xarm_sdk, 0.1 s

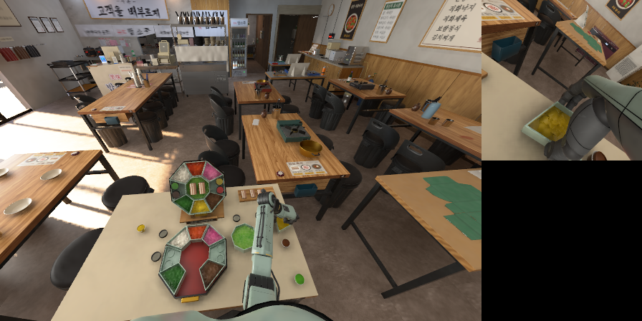R 626 159 839, 0 0 -100, 68 -73 0, 76, tips 20 9 149, 31 104 150, 8 104 149, -13 48 72. Base. Head 38 40. Camera 97 52 1684, 60 47 -64, 61 -79 0
arm.set_servo_cartesian([625.6, 159.1, 838.7, 179.8, -0.1, 43.2])
arm.set_gripper_position(561)
arm.move_thumb(19.8, 8.5, 148.5)
arm.move_index(31.0, 103.6, 149.9)
arm.move_middle(8.4, 103.8, 149.5)
arm.move_ring(-13.1, 48.5, 72.4)
base.move(0.0, 0.0, 0.0)
head.move(37.9, 40.0)

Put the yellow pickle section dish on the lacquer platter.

arm.set_servo_cartesian([625.6, 159.2, 848.6, 179.8, -0.1, 43.2])
arm.set_gripper_position(453)
arm.move_thumb(20.6, 24.3, 147.7)
arm.move_index(30.5, 95.0, 149.9)
arm.move_middle(8.2, 95.2, 148.4)
arm.move_ring(-13.2, 49.5, 70.2)
base.move(0.4, 0.0, 0.0)
